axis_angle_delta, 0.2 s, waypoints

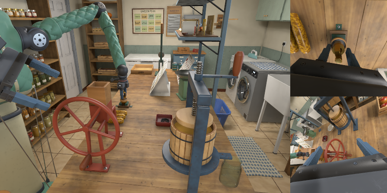R 783 -111 486, 42 69 -59, 58 -70 -41, 110. L 378 682 92, 0 0 -100, -23 97 0, 49. Base. Camera 1234 -358 650, -49 78 -39, 85 53 -1

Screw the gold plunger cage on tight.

right position: 0.0 0.0 0.0; rotation: 0.65 -0.76 -0.03 0.1
left position: 0.0 0.0 0.0; rotation: -0.09 0.04 1.00 1.1; gripper: 5.3
base: 0.0 0.0 0.0
